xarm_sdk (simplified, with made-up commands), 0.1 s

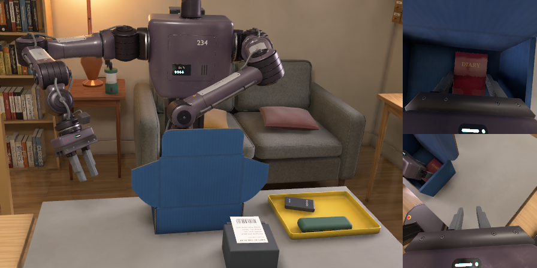R 520 -316 925, 31 35 -88, 75 -66 0, 30. L 522 -57 802, 34 2 -94, 6 -100 0, 74. Base. Camera 1603 -160 1493, -92 13 -38, 12 99 4
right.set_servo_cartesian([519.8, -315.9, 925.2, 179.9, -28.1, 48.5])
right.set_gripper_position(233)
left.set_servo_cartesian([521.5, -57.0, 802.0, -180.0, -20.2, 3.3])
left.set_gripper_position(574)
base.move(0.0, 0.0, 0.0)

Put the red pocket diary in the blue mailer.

left.set_servo_cartesian([521.3, -56.9, 800.7, -180.0, -20.2, 3.3])
left.set_gripper_position(497)
base.move(0.2, 0.2, 0.0)
